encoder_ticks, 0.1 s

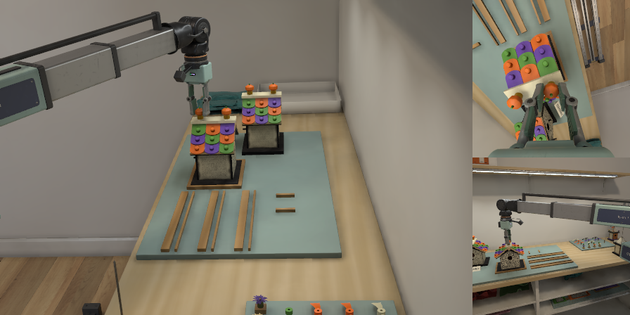R joints 36 94 183 183 0 -94 164, 719 -481 219, 0 0 -100, 34 94 0, 26. Torso joints 700. Base. Camera -976 -720 730, 93 8 -36, 6 -100 -5
2454,3117,183,183,2047,979,3917,26,700,0,0,2048

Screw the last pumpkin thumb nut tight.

2454,3116,183,183,2047,980,3719,41,700,0,0,2048
